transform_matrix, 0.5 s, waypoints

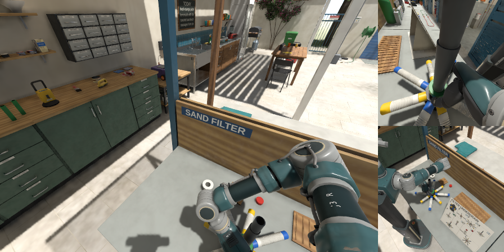R 274 -231 119, 10 -46 -88, -97 -24 1, 62, tips 15 9 124, 23 85 125, 6 85 125, -10 40 66, -22 39 59. Base. Camera 139 -15 769, 79 -11 -61, -14 -99 0
matrix: 0.212 -0.972 0.104 0.274 -0.856 -0.236 -0.460 -0.231 0.472 0.008 -0.882 0.119; gripper: 0.062; thumb: 0.015 0.009 0.124; index: 0.023 0.085 0.125; middle: 0.006 0.085 0.125; ring: -0.010 0.040 0.066; little: -0.022 0.039 0.059
base: 0.000 0.000 0.000

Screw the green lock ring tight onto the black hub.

matrix: 0.257 -0.958 0.127 0.274 -0.843 -0.287 -0.454 -0.231 0.472 0.010 -0.882 0.119; gripper: 0.052; thumb: 0.015 0.014 0.124; index: 0.023 0.080 0.125; middle: 0.006 0.080 0.125; little: -0.021 0.039 0.059
